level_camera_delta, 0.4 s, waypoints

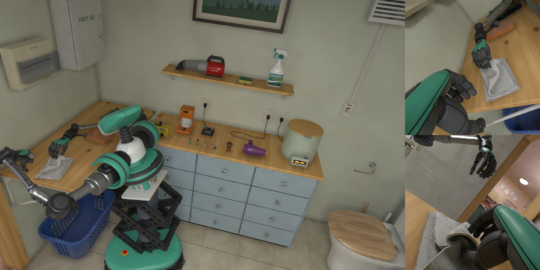R -800 1093 1373, -15 80 -58, -20 -60 -77, 27, tips 15 26 124, 21 68 125, 4 68 125, -12 66 121, -28 68 110. L -810 956 1111, -4 98 20, 15 21 -97, 44, tips 15 -18 124, 21 -76 125, 4 -77 125, -13 -77 122, -27 -78 109. Base. Camera 2011, 5 52 85, 99 -10 0

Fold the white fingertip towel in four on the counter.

R497501502500500500473t501522493i500487497m500492498r500495500l500495500 L500500500500500500501t500500500i500500500m500500500r500501500l500501500
